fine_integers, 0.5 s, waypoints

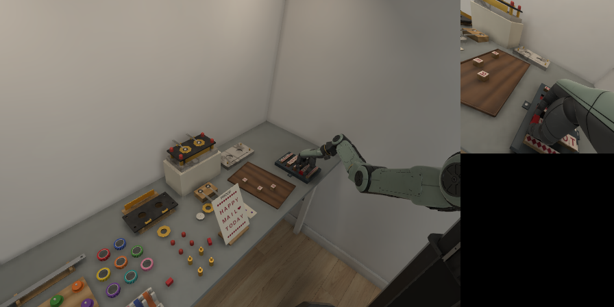R 191 -662 43, 12 15 -98, 77 -64 -1, 8, tips 19 38 148, 21 76 150, 8 54 76, -14 52 67. Base. Camera 572 367 931, 1 -79 -62, -100 -6 5
19106,-66222,4255,-27584,-12823,-2583,768,1924,3836,14818,2069,7592,14996,828,5437,7582,-1426,5221,6744,0,0,0

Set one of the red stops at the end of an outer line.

19105,-66243,4132,-27574,-12823,-2582,925,1940,3721,14826,2093,7804,15013,824,5352,7637,-1429,5228,6746,-2,0,-3
